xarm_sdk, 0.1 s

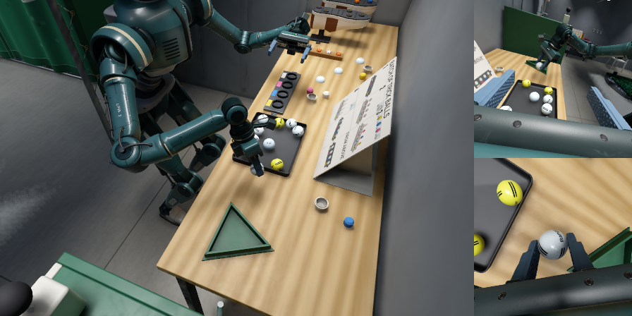R 523 -280 97, 36 -3 -93, 64 -72 27, 41. L 480 130 249, 0 -100 -7, -100 -1 3, 110. Base. Camera 690 -840 794, -25 61 -75, 92 38 0
right.set_servo_cartesian([523.0, -280.4, 96.9, 164.0, -14.0, 45.7])
right.set_gripper_position(318)
left.set_servo_cartesian([480.2, 130.5, 249.4, 156.3, -85.7, -65.9])
left.set_gripper_position(850)
base.move(0.0, 0.0, 0.0)

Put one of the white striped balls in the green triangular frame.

right.set_servo_cartesian([528.6, -329.6, 97.0, 163.0, -11.4, 45.9])
right.set_gripper_position(284)
base.move(0.0, 0.2, 0.0)
